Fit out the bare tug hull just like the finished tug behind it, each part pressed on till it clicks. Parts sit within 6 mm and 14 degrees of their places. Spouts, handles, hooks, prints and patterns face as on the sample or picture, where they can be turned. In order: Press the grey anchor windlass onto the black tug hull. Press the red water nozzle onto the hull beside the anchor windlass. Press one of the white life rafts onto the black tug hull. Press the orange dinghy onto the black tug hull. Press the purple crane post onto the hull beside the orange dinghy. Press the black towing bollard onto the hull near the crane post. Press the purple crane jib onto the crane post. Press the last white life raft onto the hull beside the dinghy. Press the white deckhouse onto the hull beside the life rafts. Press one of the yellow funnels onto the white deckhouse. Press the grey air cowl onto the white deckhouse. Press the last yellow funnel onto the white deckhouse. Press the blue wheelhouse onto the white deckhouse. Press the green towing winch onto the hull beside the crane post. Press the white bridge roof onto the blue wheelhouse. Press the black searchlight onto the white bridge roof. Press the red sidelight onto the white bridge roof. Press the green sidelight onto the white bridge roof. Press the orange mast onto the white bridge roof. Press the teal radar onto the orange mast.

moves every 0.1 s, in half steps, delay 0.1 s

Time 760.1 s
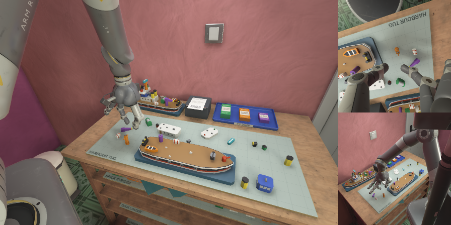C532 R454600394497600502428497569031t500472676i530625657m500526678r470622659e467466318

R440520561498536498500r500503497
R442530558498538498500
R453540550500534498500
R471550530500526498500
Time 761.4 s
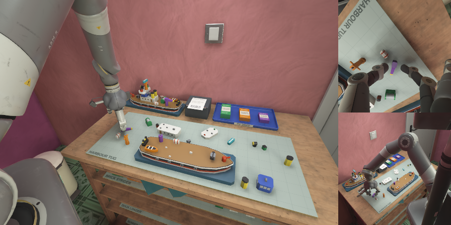C532 R440615408500600500456500590031t500472676i530625657m500526678r470625656e459479339

R502520498m500495500
R500514498t500506500m500495500
R500508500t500506500m500495500
Rt500506500m500495500
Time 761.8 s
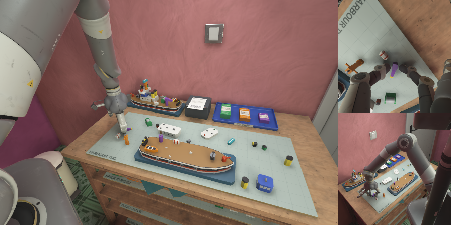C532 R440619408500600500456500590019t500478676i530625657m500521678r470625656e459480341

R500500500t500505500m500495500
Rt500506500m500495500
Rt500503499i500499501m500496498r500499501
R500502500t500505497i500495504m500491496r500494505
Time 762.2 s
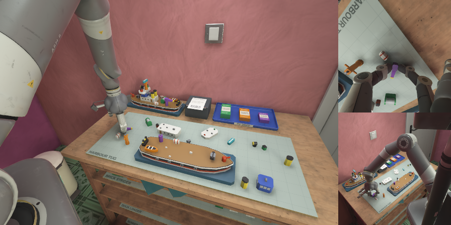C532 R440619408500600500456500590012t500482677i530624657m500518679r470625656e459480341

Rt500507496i500493506m500488494r500493506
Ri500492506r500492506
R500498500500502502500t500510496i500492506m500484494r500492506
R500486500500510502500t500520491i500492506m500471486r500492506
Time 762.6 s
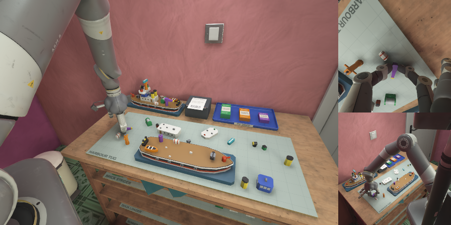C532 R440619408500600500456500590010t500483675i530617663m500516677r470617663e460480341

R504474497500520500500t500529485i500492505m500457474r500492505
R507466495500532500500t500530484i500492505m500457473r500492505
R511466492500544500500i500492505m500456473r500492505
R517468491500556500500t500528485i500492505r500492505
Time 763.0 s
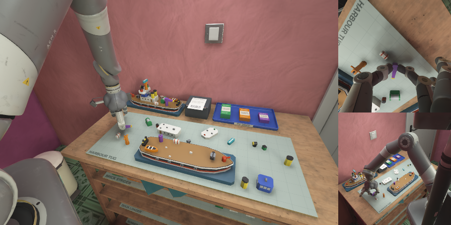C532 R441613407500600500474500597008t500484675i530607670m500516677r470607670e458476337

R518470488500562500500i500492505r500492505
R522472486500562500500i500494503r500493504
R523474483500562500500
R526476485500564500500
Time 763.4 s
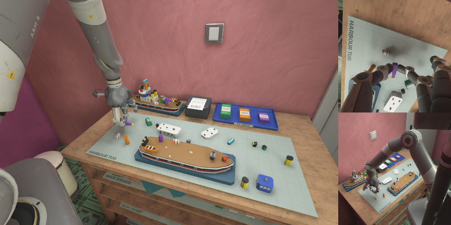C532 R445607404500600501521499598008t500484675i530598675m500516677r470598675e454470331

R525478483500564498500i500498501
R525482483500562498500
R525482483500562500500
R527482482500562500500
